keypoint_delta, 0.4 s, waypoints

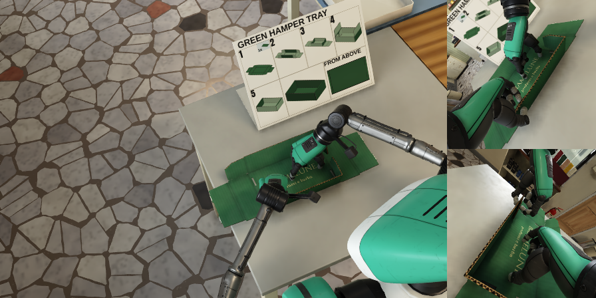R 87 1310 778, -1 100 1, -93 0 -36, 53, tips 15 1 125, 15 94 126, 6 44 72, -10 41 64, -21 39 57. L 5 1287 674, -1 100 -4, -7 -4 -100, 3, tips 18 -33 113, 19 -58 107, 6 -44 71, -10 -41 63, -21 -39 57. Base. Camera 1327, -10 83 55, 99 12 0

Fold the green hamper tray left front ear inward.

R500512500509498503500501500t500499500i500500500m500500501r500500499l500500501 L490465503498499474503501526t497518504i497482509m500500502r500500502l501500502 B500500500
